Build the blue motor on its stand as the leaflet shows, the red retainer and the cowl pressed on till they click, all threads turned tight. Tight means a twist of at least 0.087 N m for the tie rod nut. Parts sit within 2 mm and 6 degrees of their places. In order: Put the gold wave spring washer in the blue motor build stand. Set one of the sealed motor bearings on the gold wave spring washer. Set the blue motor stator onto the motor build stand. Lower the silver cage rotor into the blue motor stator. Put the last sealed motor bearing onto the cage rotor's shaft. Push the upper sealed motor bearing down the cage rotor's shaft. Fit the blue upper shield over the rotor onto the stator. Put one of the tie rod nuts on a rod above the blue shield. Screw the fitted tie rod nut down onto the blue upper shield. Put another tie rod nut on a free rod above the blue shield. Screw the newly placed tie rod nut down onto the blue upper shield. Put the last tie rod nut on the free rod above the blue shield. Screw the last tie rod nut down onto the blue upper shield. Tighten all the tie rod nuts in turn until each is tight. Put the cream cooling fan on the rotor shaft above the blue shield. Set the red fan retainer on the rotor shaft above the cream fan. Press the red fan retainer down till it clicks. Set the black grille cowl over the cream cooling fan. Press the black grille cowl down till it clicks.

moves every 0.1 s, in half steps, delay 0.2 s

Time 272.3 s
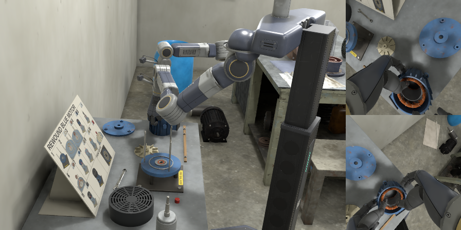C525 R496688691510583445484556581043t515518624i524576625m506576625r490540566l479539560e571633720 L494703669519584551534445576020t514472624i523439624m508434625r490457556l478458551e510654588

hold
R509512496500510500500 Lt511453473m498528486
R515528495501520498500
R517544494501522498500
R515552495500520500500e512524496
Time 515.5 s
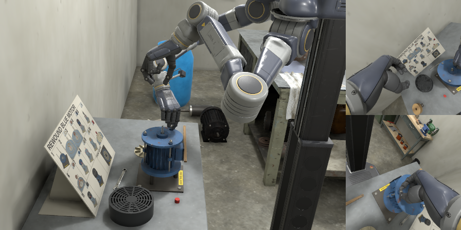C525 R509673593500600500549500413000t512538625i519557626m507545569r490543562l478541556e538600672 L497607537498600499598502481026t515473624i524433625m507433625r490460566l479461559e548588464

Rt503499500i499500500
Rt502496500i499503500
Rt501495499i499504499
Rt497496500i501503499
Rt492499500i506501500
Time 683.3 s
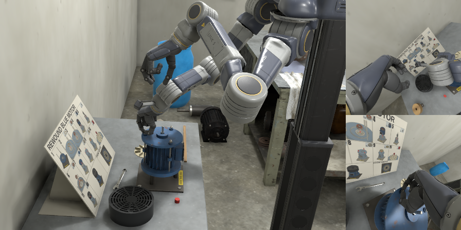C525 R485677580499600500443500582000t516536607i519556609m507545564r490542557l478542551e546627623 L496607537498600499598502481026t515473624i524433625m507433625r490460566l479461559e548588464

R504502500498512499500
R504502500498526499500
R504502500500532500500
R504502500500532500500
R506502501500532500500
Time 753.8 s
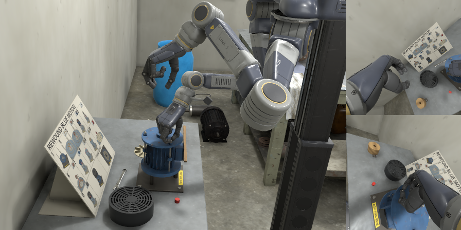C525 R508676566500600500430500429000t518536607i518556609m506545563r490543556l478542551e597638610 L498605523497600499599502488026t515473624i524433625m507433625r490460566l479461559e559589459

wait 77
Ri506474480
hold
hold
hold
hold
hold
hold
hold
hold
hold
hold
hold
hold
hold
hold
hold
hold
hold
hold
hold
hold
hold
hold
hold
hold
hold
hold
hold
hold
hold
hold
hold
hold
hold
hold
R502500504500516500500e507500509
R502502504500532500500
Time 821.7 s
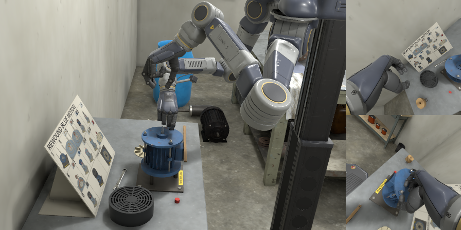C525 R509675592500600499507499400015t517526607i517568608m506543574r490540566l478539559e570634654 L498605524497600499599502488026t515473624i524433625m507433625r490460566l479461559e560589459

R502498501500512500500
R502498501500512500500
R501500503502514501500
R503500502500514500500
R503500502500512500500
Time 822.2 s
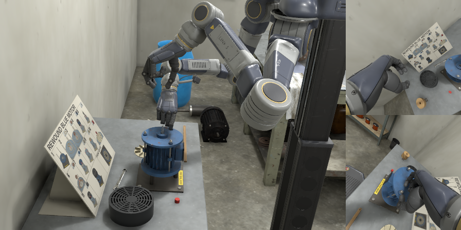C525 R509675593500600500495500400015t517526607i517568608m506543574r490540566l478539559e574636652 L498605524497600499599502488026t515473624i524433625m507433625r490460566l479461559e560589459

R502500501500512500500
R502498501500514500500
R502498501500512500500
R503500502500508500500
R503500502
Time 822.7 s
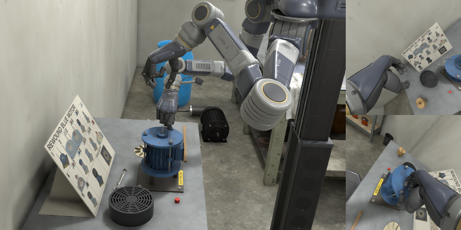C525 R509675593500600500483500401015t517526607i517568608m506543574r490540566l478539559e579637648 L498605524497600499599502488026t515473624i524433625m507433625r490460566l479461559e560589459

hold
hold
Rt501505500i501495500
hold
Ri500495500
Ri500495500
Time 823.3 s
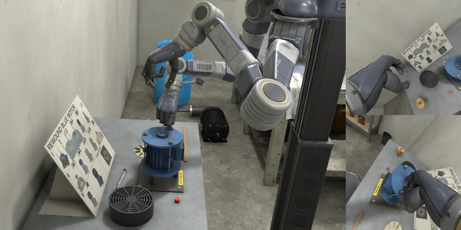C525 R509675593500600500480500402012t517528607i518566608m506543574r490540566l478539559e581638647 L498605524497600499599502488026t515473624i524433625m507433625r490460566l479461559e560589459

Ri501495500
Rt500501500i501495500
Rt500503500i501495500
Rt500504500i500495500
Rt500504500i500495500
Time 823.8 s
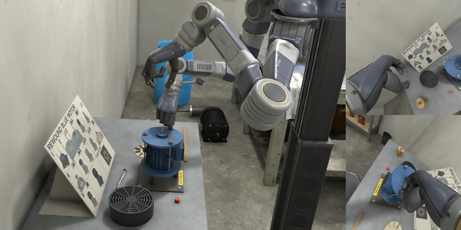C525 R509675593500600500480500402005t518531607i519559608m506543574r490540566l478539559e581638647 L498605524497600499599502488026t515473624i524433625m507433625r490460566l479461559e560589459

Rt499503500i500495500
Rt500503500i501496500
Rt500503500
Rt500503499i500500499
Rt500503498i500495497
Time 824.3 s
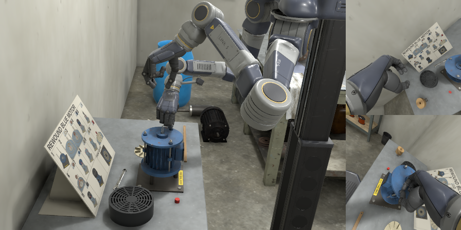C525 R509675593500600500480500402000t517536607i519553609m506543574r490540566l478539559e581638647 L498605524497600499599502488026t515473624i524433625m507433625r490460566l479461559e560589459

Rm500500498r500500498l501501499
Rt500503497i501494497
Rt501504497m500500497r500500497l500501498
Rt501505497i502493496m500500497l500500498
Rt501506497m500500497r500500497l500500498
Rt501507497i501492496m500500497l500500498
Rt500507496i499492495r500501498l500501498
Rt501508496
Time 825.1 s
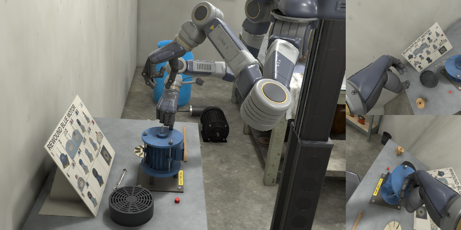C525 R509675592500600500480500402000t518536606i521552608m506544570r490540563l479540557e581638647 L498605523497600499599502488026t515473624i524433625m507433625r490460566l479461559e560589459

Rt501509495i500491494m500500499r500501499
Rt502510495i498492494
Rt502510495i498492495
Rt502511494i500492494
Rt503512494i502491493
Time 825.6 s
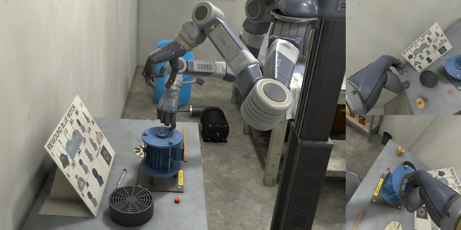C525 R509676593500600500480500402000t516538606i521548606m507544568r490541561l478541555e581638647 L499605524497600499599503488026t515473624i524433625m507433625r490460566l479461559e560589459

R497498501t503513494i502490493
R499498502t503513493i502489492
hold
R499498502t504515492i503488491
R501498503i503488490
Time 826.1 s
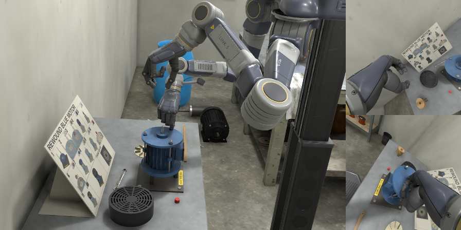C525 R510675593500600500480500402000t516538606i520548607m507544568r490541561l478541555e582638646 L498605524497600499599502488026t515473624i524433625m507433625r490460566l479461559e559589459

Rt504516491i503487490r500501499
R502498501i503486489l500500499
Rt504517490m500500499
Ri504485488
Rt504518489
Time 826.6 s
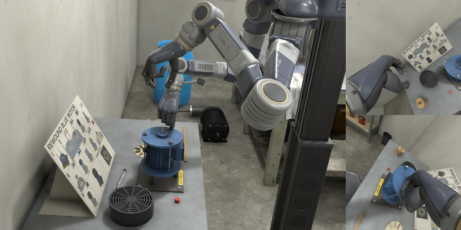C525 R510675593500600500480500402000t516539606i520548607m507544568r490541560l478541555e582638646 L498605523497600499599502488026t515473624i524433625m507433625r490460566l479461559e559589459

Ri504484487r499500499
Rt504519488i504484486m500501499
R502500501l501500499
Rt504520487i504483485r500500499
Rt505520487
Rt505521486i505482484m500500499
hold
Rt505522485i505481483r500501499
R502500501500504500500l500501499
R502500501500508500500t505523484i505480482
R502498501500508500500i505480481m500500499
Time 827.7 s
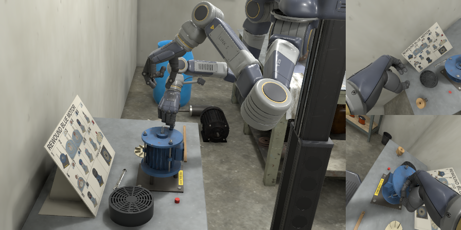C525 R510675593500600500480500402000t516539606i520548608m507545565r490542558l479541553e582638646 L498605524497600499599502488026t515473624i524433625m507433625r490460566l479461559e559589459

R502498501500508500500t505524483
R502500501500508500500t505523484i505480482m500500498r500500499l500500499
R502500501500508500500t504519488i504483486m500501498r500501498l500501498
R502500501500506500500t504517490i503485488m500501498
R502500501500506500500t504516490
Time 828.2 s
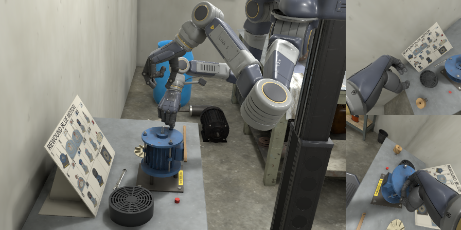C525 R510675593500600500473500404000t516540606i520548608m507545564r490543557l478542552e585639643 L498605524497600499599502488026t515473624i524433625m507433625r490460566l479461559e559589459

R502500501500508500500t504514492i503487490
R502500501500508500500
R502500501499508502500t503506497i501497497m500499502r500499501l501499501
R501500503501508503500t504514492i503487490m500499501
R502500501500508500500t502507497i500497497m500499501
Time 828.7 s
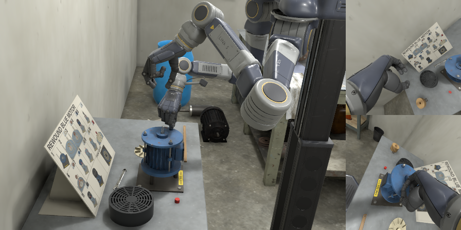C525 R510675593500600500466500406000t516540606i520548608m507546562r490543556l478543550e588640639 L498605524497600499599502488026t515473624i524433625m507433625r490460566l479461559e559589459

R502498501500508500500t502508495i500495495m500500501r500500501l500499501
R501498503500508500500t504515491i503486489l500500501
R501500503500506500500t505518488i504483486m500501500r500501500
R502500501500506500500t504520487i502482486m500500499r499501499l500501499
R502498501500508500500t505519487i503482485
